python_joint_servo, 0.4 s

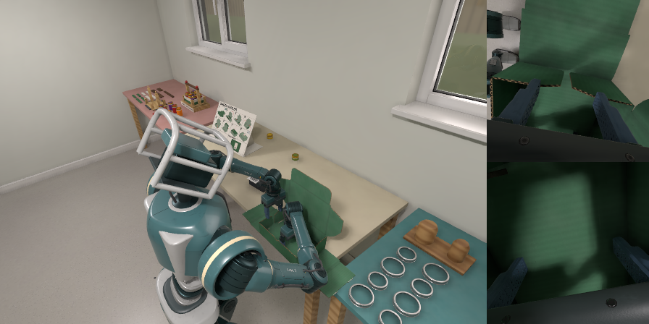R joints 50 12 -67 83 -131 95 -31, 448 -21 815, 0 0 -100, -100 -2 0, 110. L joints 73 33 -87 96 -104 86 -27, 459 125 889, 0 0 -100, 100 0 0, 68. Torso joints 425. Base. Camera -149 -639 1829, 43 71 -55, 82 -56 -8
right.servo_j([0.864, 0.205, -1.167, 1.442, -2.285, 1.667, -0.539])
right.gripper.move(0.110)
left.servo_j([1.282, 0.581, -1.518, 1.679, -1.819, 1.494, -0.472])
left.gripper.move(0.068)
torso.move(0.425)
base.move(0.000, 0.000, 0.000)

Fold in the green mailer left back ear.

right.servo_j([0.852, 0.202, -1.177, 1.417, -2.295, 1.638, -0.550])
left.servo_j([1.267, 0.568, -1.530, 1.661, -1.832, 1.477, -0.472])
left.gripper.move(0.050)
torso.move(0.424)
